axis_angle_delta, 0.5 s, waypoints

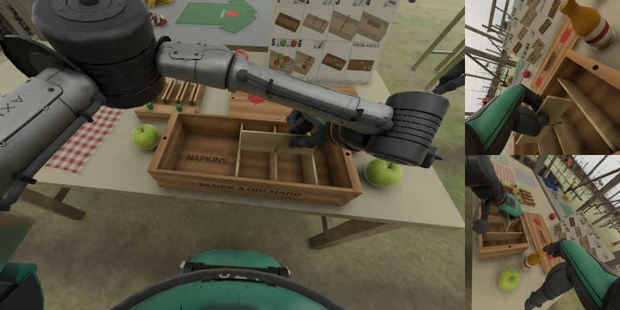R 378 -386 255, 1 0 -100, 75 66 1, 96, tips 15 -12 123, 21 106 124, 4 106 125, -13 107 122, -28 104 102. L 396 -122 125, 10 41 -91, -99 13 -5, 0, tips 15 -39 123, 24 -52 125, 6 -52 125, -10 -43 56, -22 -42 51. Base. Head 3 49. Camera 135 4 451, 55 3 -83, 5 -100 -1

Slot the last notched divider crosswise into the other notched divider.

right position: 0.0 0.1 0.0; rotation: -0.25 -0.44 -0.86 0.2
left position: 0.0 0.0 -1.0; rotation: 0.24 0.52 0.82 0.4; thumb: 0.8 -4.8 -3.5; index: -0.7 2.6 -1.5; middle: -0.3 2.9 -2.2; ring: 0.0 0.0 0.0; little: 0.1 0.1 0.1
